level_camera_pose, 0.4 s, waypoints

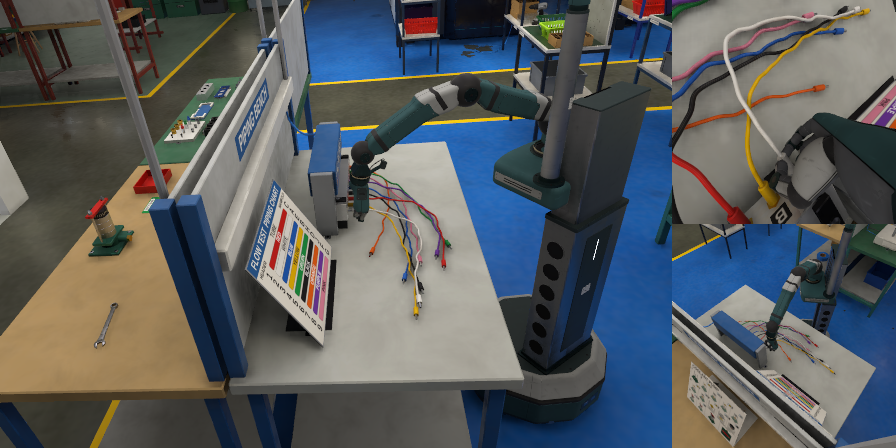R -10 910 1429, -26 78 57, 5 60 -80, 1, tips 18 36 106, 18 58 107, 6 44 63. Base. Camera 964, -5 55 83, 100 9 0
R498727607474578557505560420001t500500500i500500500m500500500 B500500500

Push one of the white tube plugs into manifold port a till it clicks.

R495727607474578557504560420000t502519489i504482488
